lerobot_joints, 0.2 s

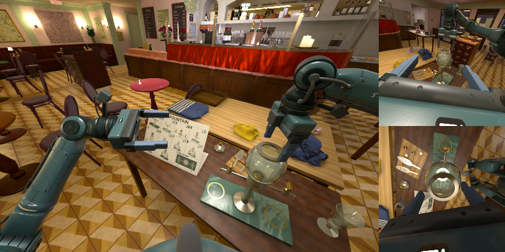R joints 102 60 -86 114 -79 101 150, 402 -261 1159, 0 -1 -100, -100 9 0, 90. L joints 27 34 -12 121 108 -64 135, 402 69 1225, 9 -99 -7, -99 -9 -11, 110. Torso joints 494. Base. Head 0 36. Camera 117 0 1438, 81 0 -59, 0 -100 0
{"right_j1.pos": 102.3, "right_j2.pos": 60.3, "right_j3.pos": -86.0, "right_j4.pos": 113.9, "right_j5.pos": -78.8, "right_j6.pos": 101.0, "right_j7.pos": 150.0, "right_grip.pos": 82, "left_j1.pos": 27.2, "left_j2.pos": 33.8, "left_j3.pos": -12.1, "left_j4.pos": 120.6, "left_j5.pos": 108.2, "left_j6.pos": -63.9, "left_j7.pos": 135.4, "left_grip.pos": 100, "t1.pos": 494.3, "forward.pos": 0.0, "left.pos": 0.0, "turn_left.pos": 0.0, "pan.pos": 0.0, "tilt.pos": 36.0}

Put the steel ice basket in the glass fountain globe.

{"right_j1.pos": 103.9, "right_j2.pos": 60.1, "right_j3.pos": -84.7, "right_j4.pos": 110.2, "right_j5.pos": -79.1, "right_j6.pos": 103.9, "right_j7.pos": 140.7, "right_grip.pos": 69, "left_j1.pos": 27.2, "left_j2.pos": 33.8, "left_j3.pos": -12.1, "left_j4.pos": 120.6, "left_j5.pos": 108.2, "left_j6.pos": -63.9, "left_j7.pos": 135.4, "left_grip.pos": 100, "t1.pos": 494.3, "forward.pos": 0.0, "left.pos": 0.0, "turn_left.pos": 0.0, "pan.pos": 0.0, "tilt.pos": 36.0}
